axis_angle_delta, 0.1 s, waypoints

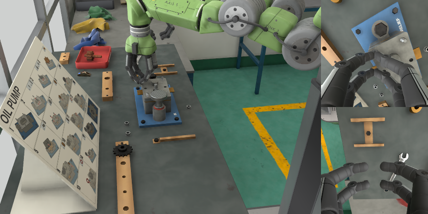R 445 -433 110, 0 0 -100, 100 1 0, 18, tips 18 -17 131, 18 17 130, -18 17 130, -18 -17 130. L 530 -147 91, 0 -1 -100, -88 47 -1, 0, tips 19 6 147, 18 -7 147, -18 -5 146, -18 4 146. Base. Camera 584 834 606, -10 -84 -54, -99 12 -2

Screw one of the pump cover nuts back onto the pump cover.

right position: 0.0 0.0 0.0; gripper: 1.8; thumb: 0.0 0.0 0.0; index: 0.0 -0.1 0.0; middle: 0.0 0.0 0.0; ring: 0.0 0.0 0.0
left position: 0.6 -0.9 -0.2; rotation: 0.02 0.00 -1.00 36.0; thumb: 0.0 -2.3 -1.4; index: 0.0 3.2 -2.1; middle: 0.0 3.2 -2.0; ring: 0.0 -3.2 -2.2
base: 0.0 0.0 0.0
